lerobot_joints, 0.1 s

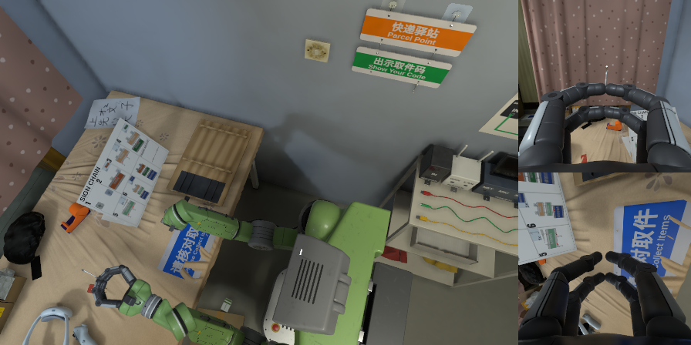R joints -9 6 70 49 132 123 -34, 647 -125 181, 45 -1 -89, -89 2 -45, 4, tips 18 -10 147, 18 9 147, -18 7 147, -18 -7 147. L joints -5 -18 85 84 18 -59 105, 620 145 537, 98 -11 19, -11 -99 0, 0, tips 18 7 130, 18 -6 131, -18 -6 129, -18 6 130. Torso joints 595. Base. Camera 111 83 1416, 20 -38 -90, -94 -32 -7
{"right_j1.pos": -9.4, "right_j2.pos": 6.1, "right_j3.pos": 70.1, "right_j4.pos": 49.4, "right_j5.pos": 132.3, "right_j6.pos": 123.3, "right_j7.pos": -34.2, "right_grip.pos": 3, "right_thumb_x.pos": 18.4, "right_thumb_y.pos": -10.3, "right_thumb_z.pos": 146.8, "right_index_x.pos": 18.4, "right_index_y.pos": 9.4, "right_index_z.pos": 147.0, "right_middle_x.pos": -18.4, "right_middle_y.pos": 7.5, "right_middle_z.pos": 147.0, "right_ring_x.pos": -18.4, "right_ring_y.pos": -7.2, "right_ring_z.pos": 147.0, "left_j1.pos": -4.9, "left_j2.pos": -18.2, "left_j3.pos": 85.5, "left_j4.pos": 84.4, "left_j5.pos": 17.9, "left_j6.pos": -59.4, "left_j7.pos": 104.8, "left_grip.pos": 0, "left_thumb_x.pos": 18.4, "left_thumb_y.pos": 7.4, "left_thumb_z.pos": 130.2, "left_index_x.pos": 18.4, "left_index_y.pos": -5.6, "left_index_z.pos": 130.8, "left_middle_x.pos": -18.4, "left_middle_y.pos": -6.0, "left_middle_z.pos": 129.4, "left_ring_x.pos": -18.4, "left_ring_y.pos": 5.8, "left_ring_z.pos": 129.7, "t1.pos": 595.0, "forward.pos": 0.0, "left.pos": 0.0, "turn_left.pos": 0.0}

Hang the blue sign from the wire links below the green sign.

{"right_j1.pos": -9.5, "right_j2.pos": 6.3, "right_j3.pos": 69.4, "right_j4.pos": 49.4, "right_j5.pos": 132.6, "right_j6.pos": 122.7, "right_j7.pos": -33.7, "right_grip.pos": 0, "right_thumb_x.pos": 18.4, "right_thumb_y.pos": -5.3, "right_thumb_z.pos": 146.8, "right_index_x.pos": 18.4, "right_index_y.pos": 4.2, "right_index_z.pos": 147.0, "right_middle_x.pos": -18.4, "right_middle_y.pos": 4.9, "right_middle_z.pos": 146.8, "right_ring_x.pos": -18.4, "right_ring_y.pos": -4.6, "right_ring_z.pos": 146.8, "left_j1.pos": -4.9, "left_j2.pos": -18.1, "left_j3.pos": 85.5, "left_j4.pos": 84.4, "left_j5.pos": 17.9, "left_j6.pos": -59.5, "left_j7.pos": 104.8, "left_grip.pos": 0, "left_thumb_x.pos": 18.4, "left_thumb_y.pos": 2.8, "left_thumb_z.pos": 127.2, "left_index_x.pos": 18.4, "left_index_y.pos": 1.6, "left_index_z.pos": 126.5, "left_middle_x.pos": -18.4, "left_middle_y.pos": -0.4, "left_middle_z.pos": 125.9, "left_ring_x.pos": -18.4, "left_ring_y.pos": 0.2, "left_ring_z.pos": 126.2, "t1.pos": 594.9, "forward.pos": 0.1, "left.pos": 0.0, "turn_left.pos": 0.0}
